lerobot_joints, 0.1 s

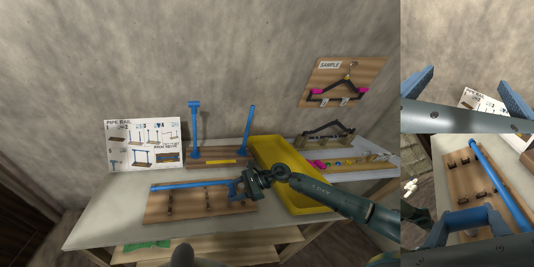R joints 29 57 -51 99 -70 51 -72, 424 -166 931, 11 80 -60, 99 -13 0, 55. L joints 1 66 48 129 52 -68 -146, 430 471 1386, 98 18 -7, 19 -98 11, 110. Torso joints 497. Base. Head -6 34. Camera 117 -9 1443, 82 -9 -56, -10 -99 0
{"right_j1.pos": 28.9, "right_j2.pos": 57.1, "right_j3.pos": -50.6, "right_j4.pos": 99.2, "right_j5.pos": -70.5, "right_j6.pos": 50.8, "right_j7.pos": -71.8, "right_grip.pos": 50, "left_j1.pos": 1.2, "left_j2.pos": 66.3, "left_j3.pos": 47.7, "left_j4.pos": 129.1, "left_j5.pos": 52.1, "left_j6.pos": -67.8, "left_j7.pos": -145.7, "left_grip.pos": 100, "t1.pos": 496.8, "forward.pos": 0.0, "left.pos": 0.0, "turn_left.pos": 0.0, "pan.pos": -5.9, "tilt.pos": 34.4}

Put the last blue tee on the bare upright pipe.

{"right_j1.pos": 33.3, "right_j2.pos": 60.6, "right_j3.pos": -49.4, "right_j4.pos": 103.1, "right_j5.pos": -72.4, "right_j6.pos": 50.0, "right_j7.pos": -60.5, "right_grip.pos": 42, "left_j1.pos": 1.2, "left_j2.pos": 66.3, "left_j3.pos": 47.7, "left_j4.pos": 129.1, "left_j5.pos": 52.1, "left_j6.pos": -67.8, "left_j7.pos": -145.7, "left_grip.pos": 100, "t1.pos": 496.9, "forward.pos": 0.0, "left.pos": 0.0, "turn_left.pos": 0.0, "pan.pos": -6.0, "tilt.pos": 34.4}
